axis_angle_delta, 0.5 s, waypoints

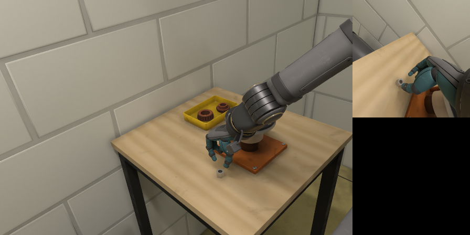R 438 170 49, 0 0 -100, 100 -1 0, 14, tips 12 20 104, 12 58 106, 6 36 62. Base. Camera 67 562 504, 69 -52 -51, -65 -75 -12

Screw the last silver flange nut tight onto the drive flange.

position: 0.1 0.0 -3.4; rotation: -0.02 0.02 -1.00 6.5; gripper: 0.7; thumb: 0.0 0.4 0.1; index: 0.0 -0.7 0.0; middle: 0.0 0.0 0.0
base: 0.0 0.0 0.0
